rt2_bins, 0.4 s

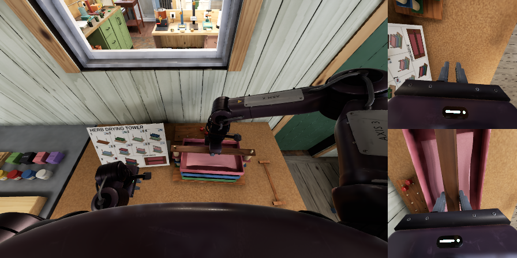R 414 -93 249, 0 0 -100, -100 6 0, 31. L 256 249 232, 6 0 -100, -100 1 -6, 16. Base. Head 0 54. Camera 127 0 841, 58 0 -82, 0 -100 0

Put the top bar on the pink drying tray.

0 128 128 128 128 128 128 157 128 128 128 128 128 128 217 128 128 128 128 128
